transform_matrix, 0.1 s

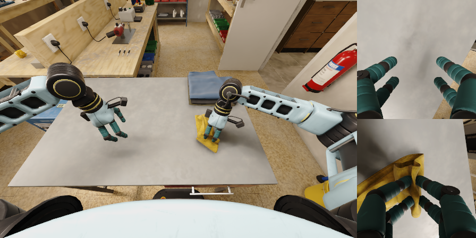R 361 -140 186, -31 15 -94, -83 44 35, 1, tips 19 -12 130, 19 5 132, -19 8 132, -19 -10 130. L 357 229 266, 0 -14 -99, -94 -34 5, 58, tips 19 37 131, 19 -37 131, -19 -37 131, -19 38 131. Base. Head 0 55. Camera 125 0 662, 57 0 -82, 0 -100 0
right matrix: -0.463 -0.829 -0.314 0.361 -0.886 0.437 0.154 -0.140 0.010 0.349 -0.937 0.186; gripper: 0.001; thumb: 0.019 -0.012 0.130; index: 0.019 0.005 0.132; middle: -0.019 0.008 0.132; ring: -0.019 -0.010 0.130
left matrix: 0.344 -0.939 0.001 0.357 -0.930 -0.341 -0.140 0.229 0.132 0.047 -0.990 0.266; gripper: 0.058; thumb: 0.019 0.037 0.131; index: 0.019 -0.037 0.131; middle: -0.019 -0.037 0.131; ring: -0.019 0.038 0.131
base: 0.000 0.000 0.000
head: -0.001 0.959

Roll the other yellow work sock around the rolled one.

right matrix: -0.440 -0.798 -0.411 0.365 -0.898 0.396 0.193 -0.141 0.009 0.454 -0.891 0.187; gripper: 0.000; thumb: 0.019 0.016 0.113; index: 0.019 -0.034 0.099; middle: -0.019 -0.032 0.100; ring: -0.019 0.028 0.102
left thumb: 0.019 0.038 0.131; index: 0.019 -0.038 0.131; middle: -0.019 -0.038 0.131
